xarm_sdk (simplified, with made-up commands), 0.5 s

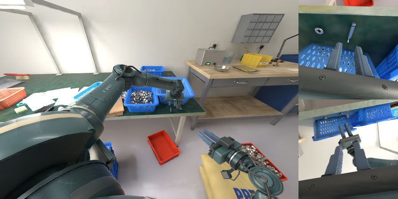R 485 62 109, 45 87 -20, -89 45 -1, 24. L 653 316 67, 38 25 -89, -53 85 1, 26. Camera 96 58 496, 63 55 -55, 65 -76 0
right.set_servo_cartesian([485.3, 62.3, 109.2, -177.1, 78.6, -114.2])
right.set_gripper_position(185)
left.set_servo_cartesian([653.2, 316.1, 67.0, 179.6, 27.0, -148.2])
left.set_gripper_position(200)

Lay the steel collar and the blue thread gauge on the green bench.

right.set_servo_cartesian([485.6, 62.3, 108.4, -177.2, 78.6, -114.3])
left.set_servo_cartesian([638.0, 304.2, 101.6, 179.6, 27.0, -148.2])
